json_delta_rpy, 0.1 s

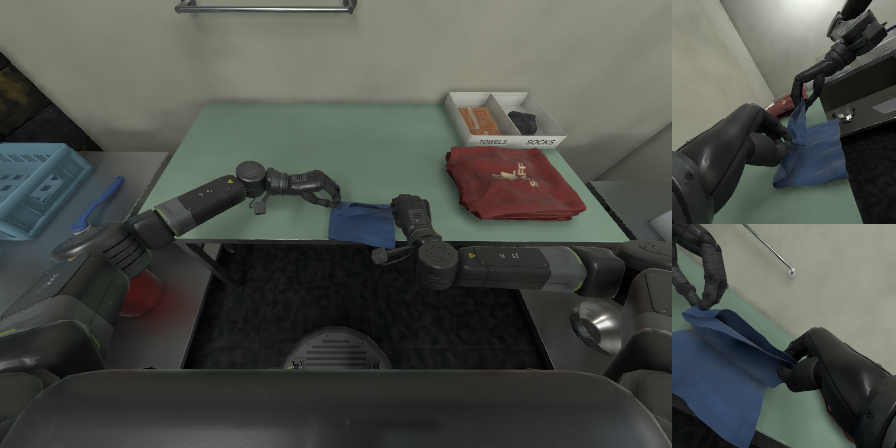R 448 -162 80, 58 3 -82, 81 5 58, 0, tips 15 46 121, 20 58 126, 4 55 125, -13 51 122, -28 53 109. L 474 7 81, -7 -63 -78, -18 77 -61, 0, tips 16 -47 122, 20 -59 126, 4 -53 125, -13 -51 121, -27 -53 110. Base. Head 0 54. Camera 83 0 574, 55 0 -83, 0 -100 0

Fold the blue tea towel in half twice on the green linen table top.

{"right": {"position": {"x": 8.2, "y": 0.6, "z": 8.6}, "rotation": {"roll": -0.4, "pitch": 3.0, "yaw": -0.1}}, "left": {"position": {"x": 6.2, "y": 0.4, "z": 6.3}, "rotation": {"roll": -0.6, "pitch": 1.1, "yaw": 1.9}}}
